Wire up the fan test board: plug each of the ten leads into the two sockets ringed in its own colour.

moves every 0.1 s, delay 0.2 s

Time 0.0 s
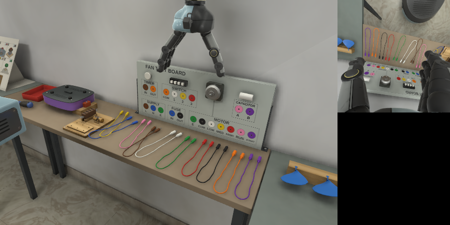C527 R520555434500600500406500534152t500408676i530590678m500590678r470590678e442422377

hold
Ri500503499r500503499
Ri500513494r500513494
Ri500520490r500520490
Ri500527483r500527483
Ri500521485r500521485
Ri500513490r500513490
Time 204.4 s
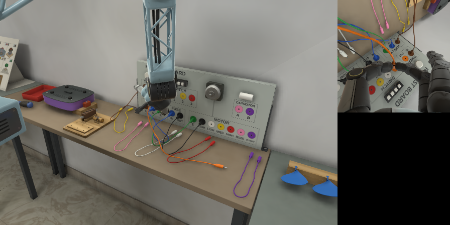C527 R488609491486553584441428536005t500485658i530595677m500513662r470594676e485465385

R515499530501500501500
R514499524
R510500514t500517488m500470478
Rt500514490i500498501m500474482r500498501
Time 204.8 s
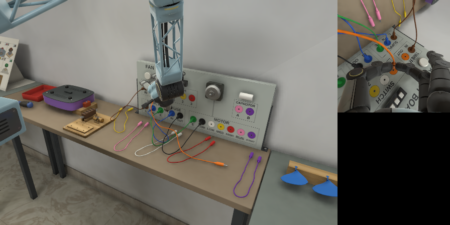C527 R492611505482549585445423533005t500485658i530595677m500513662r470594676e489475392

Rt500511492i500496501m500479486r500495502
Rt500509494i500497501m500483489r500497501
Ri500499500r500500501
Ri500502499r500502499
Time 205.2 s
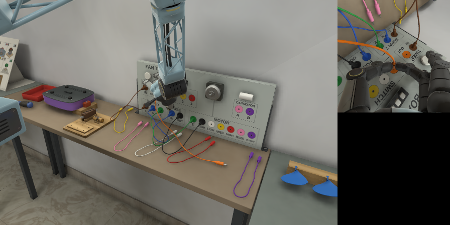C527 R494611507483549585445423533005t500485658i530591678m500513662r470591678e489476394

R501500501
R502500504501500499500i500502499r500502499
R503500506502499499500
R504499507
R504499506501499499500
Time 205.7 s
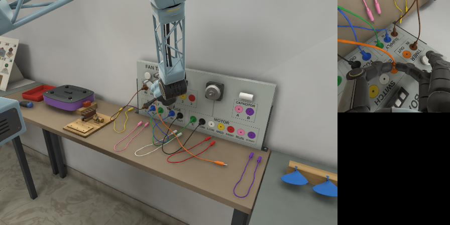C527 R495611508483549585445423533005t500485658i530593677m500513662r470593677e489476394

R502500504501499499500
R501500502502498498500
R501500501504497498500
R501499501504497498500
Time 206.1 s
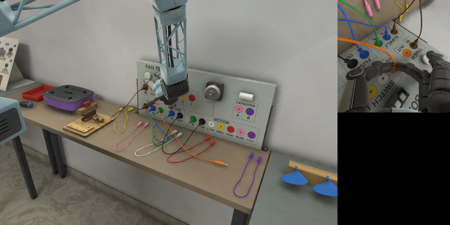C527 R496611511482548586443424531005t500485658i530593677m500513662r470594677e489478395

R501500502
R502499504501499500500e503504499
R502499505t500510494i500501500m500482489
R502499504t500512492m500479486
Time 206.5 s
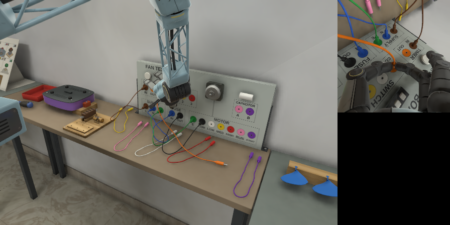C527 R496611511480545587440424525004t500485658i530593677m500513661r470594677e490480395

Rt500514491m500476484
Rt500516489m500473481
R500500501t500517488m500471478
Rt500519487m500468476
